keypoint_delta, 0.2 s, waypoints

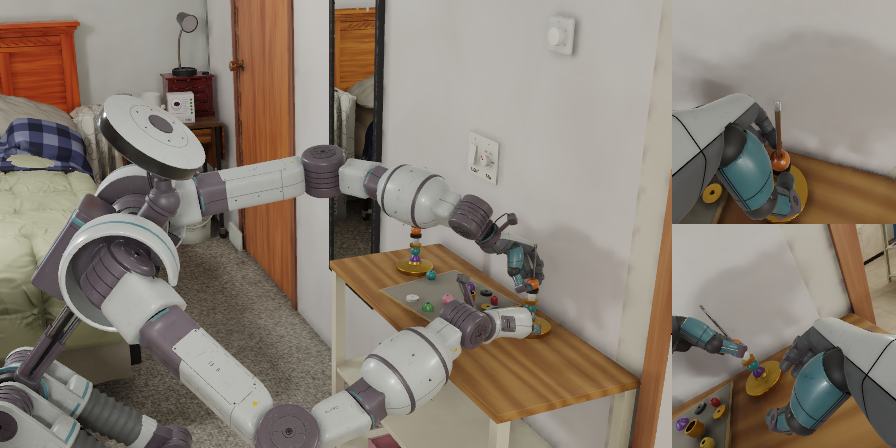R 392 887 1772, 5 50 86, 100 1 -6, 59, tips 22 19 153, 30 98 155, 6 98 154. L 484 855 1894, 38 86 -33, -58 -6 -82, 22, tips 25 -28 134, 25 -87 135, 9 -54 88. Base. Camera 1787, 0 34 94, 100 0 0

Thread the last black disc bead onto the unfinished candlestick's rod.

Rt500500500i500500500m500501500 L493499504497500497503500505t500499499i500499500m500500503 B500500500
